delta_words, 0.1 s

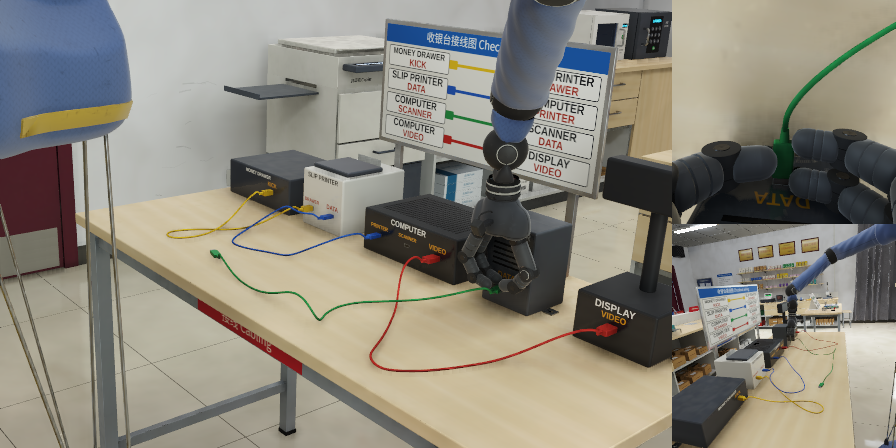R 317 580 1449, 6 100 6, -69 0 72, 9, tips 0 -16 158, 15 15 160, -15 15 160. Base. Camera 1426, 1 31 95, 100 -4 0

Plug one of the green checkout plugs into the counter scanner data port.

R right 4 away 2 tipaway 0 close 9t500511493i500491495m500490495 B500500500
